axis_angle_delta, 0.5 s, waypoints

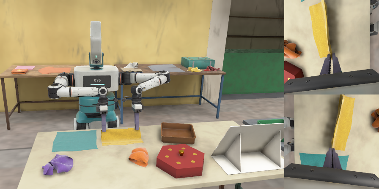R 448 17 865, 21 0 -98, 98 -2 21, 2. L 455 239 865, 21 0 -98, -98 1 -21, 8. Base. Camera 2008 -117 1606, -93 23 -30, 23 97 4

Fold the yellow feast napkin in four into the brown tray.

right position: -3.5 0.1 -3.3; rotation: -0.02 -1.00 -0.01 5.4; gripper: 0.4
left position: -3.5 0.1 -3.3; rotation: -0.05 -1.00 0.01 5.3; gripper: 0.5
base: 0.0 0.0 0.0
